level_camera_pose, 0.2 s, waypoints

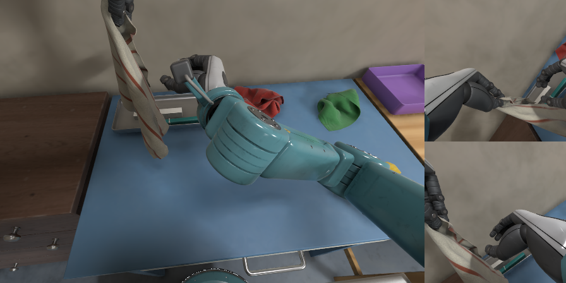R -72 224 311, -81 32 49, 52 0 85, 21, tips 15 30 124, 21 65 125, 4 67 125. L -131 120 308, -37 92 17, 3 19 -98, 0, tips 16 -41 124, 25 -49 125, 4 -45 125. Base. Head -6 54. Camera 1261, 0 81 58, 100 0 0
R482556328419532549552500585021t500500500i500500500m500500500 L467530327463592517503519402000t500500500i500500500m500500500 B500500500 E500500

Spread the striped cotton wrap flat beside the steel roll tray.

R478555331419531550553501585023t500498501i500502500m500499500 Lt502482493i494512495m501505497
